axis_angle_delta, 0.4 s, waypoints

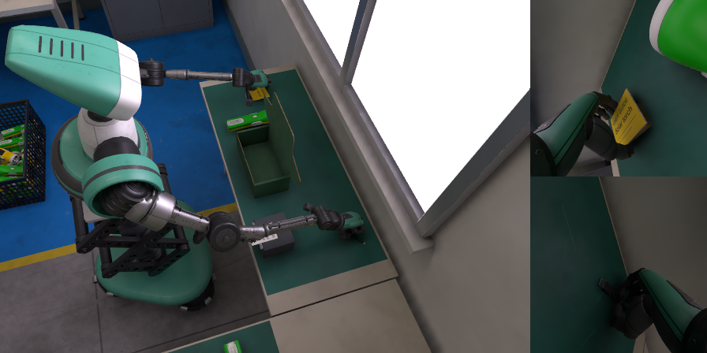R 716 -384 -2, 23 -42 -88, 93 37 6, 6, tips 16 32 106, 18 61 107, 6 44 71, -10 40 63, -21 40 56. L 616 376 18, 0 50 -87, -100 0 0, 69, tips 15 -5 124, 21 -88 126, 4 -90 125, -12 -84 122, -28 -86 109. Base. Camera 180 -801 1323, 21 48 -85, 94 -34 4

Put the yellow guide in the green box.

right position: -0.1 -0.2 -0.5; rotation: -0.05 0.97 -0.23 0.4; gripper: 0.0; thumb: 0.2 0.4 -0.1; index: 0.1 -0.7 -0.2; middle: 0.0 0.0 -0.4; ring: 0.0 0.0 -0.4; little: 0.0 0.0 -0.2
left position: 0.1 -0.1 0.9; rotation: 0.57 0.82 0.04 0.1; gripper: 5.3; thumb: 0.0 -1.0 0.0; index: 0.0 0.7 0.0; middle: 0.0 0.6 0.0; ring: 0.0 0.1 0.0; little: 0.0 0.1 0.0
base: 0.0 0.0 0.0
